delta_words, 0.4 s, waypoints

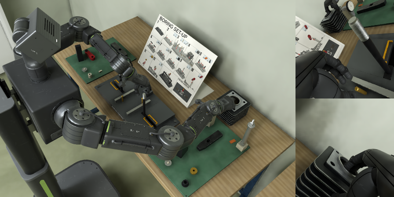R 374 1093 885, 34 90 27, 71 -43 55, 33, tips 13 17 104, 20 62 105, 6 62 105, -8 34 52, -17 33 47. L -24 1070 946, -2 100 -3, -100 -2 -5, 21, tips 12 -22 105, 20 -56 105, 5 -56 106, -8 -34 55, -18 -33 50. Base. Camera 1162, 0 76 65, 100 0 0

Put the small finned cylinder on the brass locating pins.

R up 8 tipaway 0 close 16t503534487i498483496m499483494r500500497l500501496 L up 1 tipaway 0 open 1t500501500i500500500m500500500r500500500l500500500 B500500500
